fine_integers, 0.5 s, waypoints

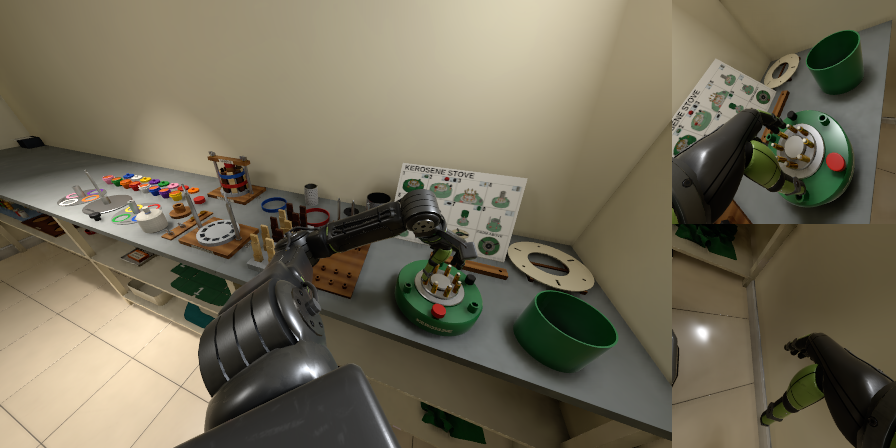R 224 -325 511, -10 -20 -97, 99 7 -12, 96, tips 15 -12 123, 21 106 124, 4 106 125, -13 107 122, -28 104 102. L 454 335 1024, 3 1 -100, -100 -1 -3, 89, tips 15 5 124, 24 -99 126, 6 -98 126, -10 -41 63, -22 -40 57. Base. Head 66 35. Camera 56 82 1437, 33 75 -57, 92 -40 0
22392,-32468,51102,20710,22550,-3349,9600,1497,-1207,12305,2111,10568,12423,396,10635,12531,-1254,10673,12161,-2816,10439,10221,45415,33511,102417,-22167,21891,-218,8856,1504,480,12438,2379,-9905,12587,608,-9846,12563,-976,-4101,6311,-2189,-3956,5671,0,0,0,11575,6096

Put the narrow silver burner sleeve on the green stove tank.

22353,-32454,51123,20707,22544,-3338,9600,1492,-1201,12307,2112,10562,12425,393,10631,12533,-1256,10666,12164,-2816,10434,10224,45394,33482,105044,-22171,21904,-200,9050,1509,505,12407,2347,-9970,12584,603,-9993,12551,-975,-4042,6602,-2075,-3951,5904,10,-4,1,11571,6093
